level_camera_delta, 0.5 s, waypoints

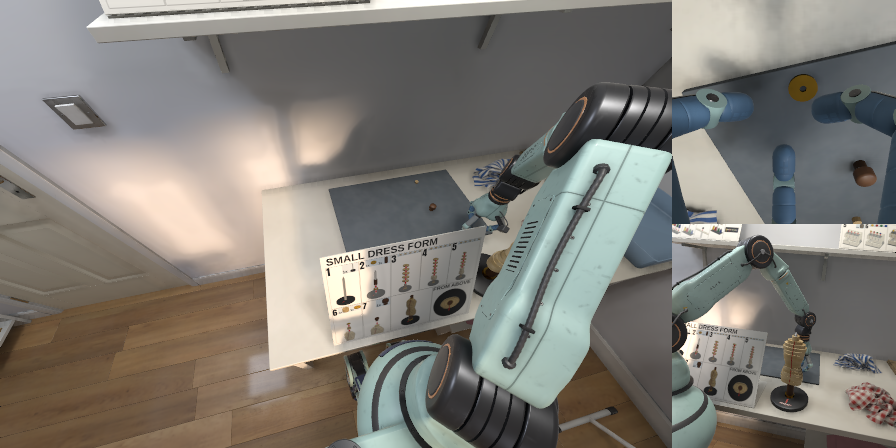R 487 659 446, 0 100 0, -86 0 51, 43, tips 0 -32 135, 26 15 133, -24 14 133. Base. Camera 725, 0 82 57, 100 0 0

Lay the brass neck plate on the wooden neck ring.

R483528501500495500495t500503498i498499500m502499500 B500500500
